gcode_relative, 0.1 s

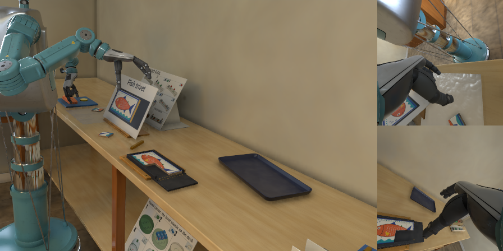R 411 -479 333, 36 -22 -91, 89 -21 40, 96, tips 15 -12 123, 21 106 124, 4 106 125. L 239 299 88, 34 2 -94, 47 86 19, 45, tips 15 -6 124, 15 -88 126, 7 -44 74. Base. Camera 135 -1745 572, 35 89 -29, 93 -35 7

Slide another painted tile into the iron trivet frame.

T2 G91 G1 X21.7 Y7.1 Z-2.0 A-1.8 B-0.2 C-0.7 S45.3
